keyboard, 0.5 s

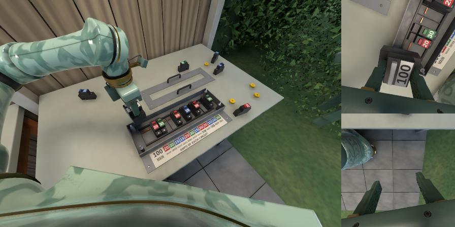R 445 277 184, 0 100 0, 72 0 70, 66. L -136 325 243, -2 100 0, 64 1 -77, 44. Base. Head 9 56. Camera 489, 0 83 55, 100 0 0

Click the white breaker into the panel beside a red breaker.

L> d30 f31 s33 e7 x12
